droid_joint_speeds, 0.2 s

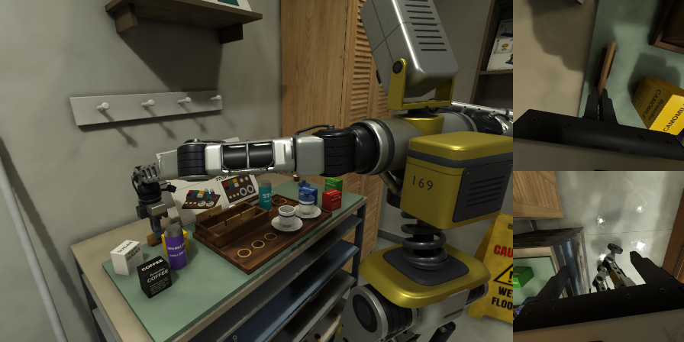R joints 123 95 -111 130 -84 101 -89, 289 -369 197, 0 0 -100, -81 -58 0, 110. L joints 85 70 -109 47 105 -72 -89, 405 631 48, -1 0 -100, -90 -44 1, 4. Torso joints 455. Base. Camera -416 545 501, 90 -30 -31, -32 -95 -4

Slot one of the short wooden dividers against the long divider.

[0.00, 0.00, 0.00, 0.00, 0.00, 0.00, 0.00, 0.00, 0.00, 0.00, 0.00, 0.00, 0.00, 0.00, 0.00, 0.99, 0.000, 0.000, 0.000, 0.00]
